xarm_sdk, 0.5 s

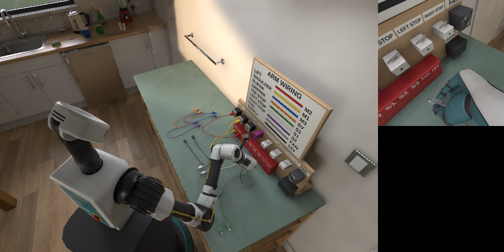R 512 -431 112, 64 15 -76, -15 -94 -31, 0, tips 16 36 124, 17 58 124, 7 45 63, -10 43 56, -22 42 51. Base. Camera -164 -476 1039, 60 35 -72, 45 -89 -6
arm.set_servo_cartesian([511.6, -430.7, 111.9, -157.6, -35.0, -22.4])
arm.set_gripper_position(3)
arm.move_thumb(16.0, 36.0, 123.7)
arm.move_index(16.5, 57.5, 124.5)
arm.move_middle(6.8, 45.2, 62.8)
arm.move_ring(-9.8, 42.9, 55.9)
arm.move_little(-22.1, 42.0, 51.0)
base.move(0.0, 0.0, 0.0)

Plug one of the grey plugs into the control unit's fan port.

arm.set_servo_cartesian([514.7, -455.8, 81.6, -176.7, -35.4, -40.6])
arm.set_gripper_position(0)
arm.move_thumb(20.3, 62.5, 111.4)
arm.move_index(21.0, 31.4, 111.4)
arm.move_middle(6.7, 45.2, 62.9)
arm.move_ring(-9.9, 43.1, 55.8)
arm.move_little(-21.6, 41.4, 51.2)
base.move(0.1, 0.0, 0.0)
